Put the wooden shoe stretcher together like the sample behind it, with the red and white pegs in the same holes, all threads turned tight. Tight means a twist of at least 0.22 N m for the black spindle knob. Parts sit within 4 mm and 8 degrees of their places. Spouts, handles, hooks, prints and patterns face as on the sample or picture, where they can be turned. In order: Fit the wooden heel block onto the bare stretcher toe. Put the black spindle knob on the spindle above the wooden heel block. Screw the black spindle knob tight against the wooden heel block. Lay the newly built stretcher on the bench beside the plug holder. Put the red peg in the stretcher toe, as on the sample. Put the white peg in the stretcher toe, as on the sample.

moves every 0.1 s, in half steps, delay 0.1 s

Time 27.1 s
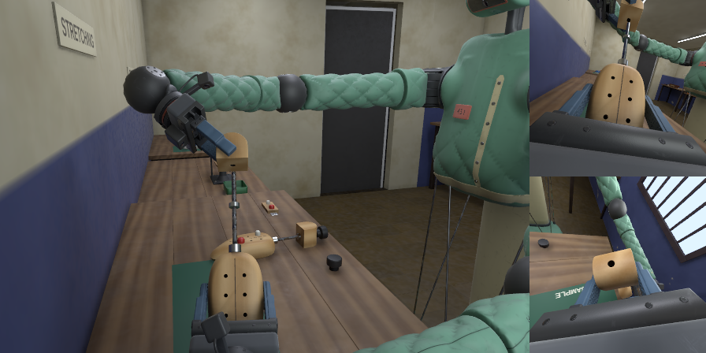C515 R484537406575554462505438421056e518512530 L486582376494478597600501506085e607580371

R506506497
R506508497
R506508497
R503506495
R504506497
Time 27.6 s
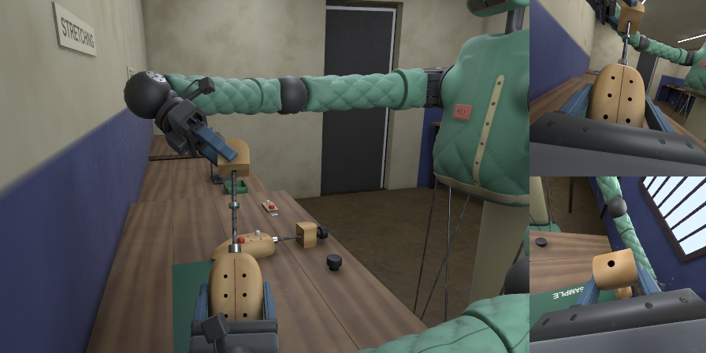C515 R484540404575554462505438421056e519514528 L486582376494478597600501506085e607580371

R504504499
hold
hold
hold
R504502497
R505512491
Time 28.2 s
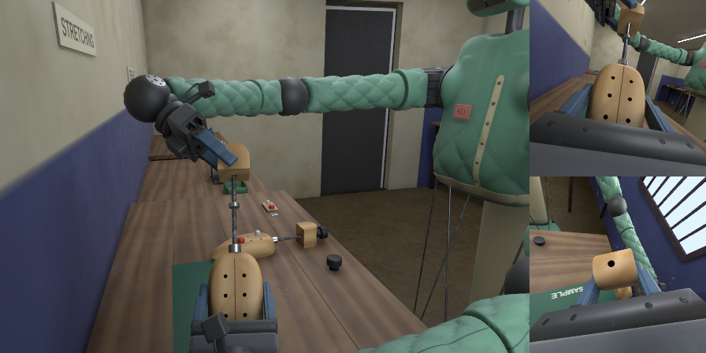C515 R484541403575554462505438421056e519514527 L486582376494478597600501506085e607580371

R505526481
R505536477
R507534477
R506528483
R505518493
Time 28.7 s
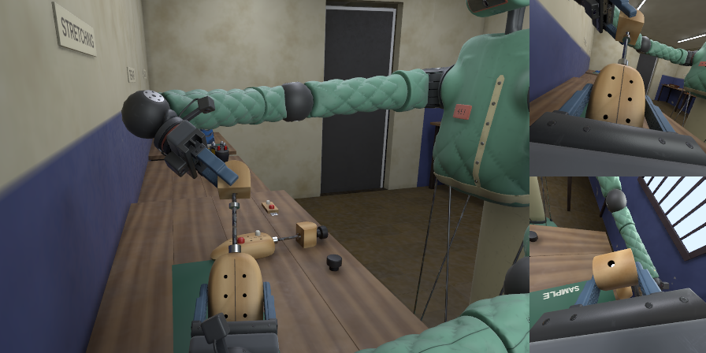C515 R485550397575554463505438421056e523519519 L486582375494478597600501506085e607580371

R506512499500500500516
hold
L503494504502500500500
hold
hold
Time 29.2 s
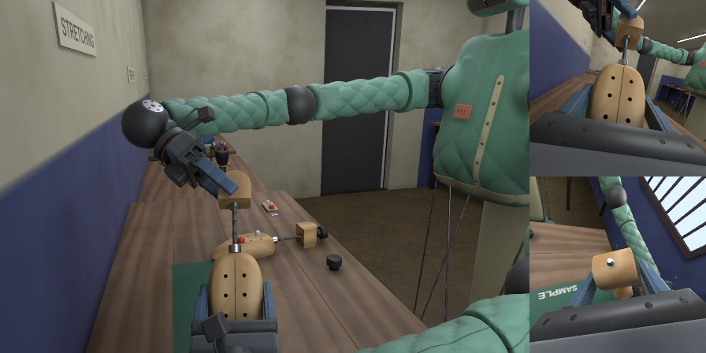C515 R485552395575554463505438421072e524520517 L486582376494478597600501506085e607580371

hold
R500488512500500500514
R497476521
R491458536500500502500e508482483
R493448550501498504500e499472504
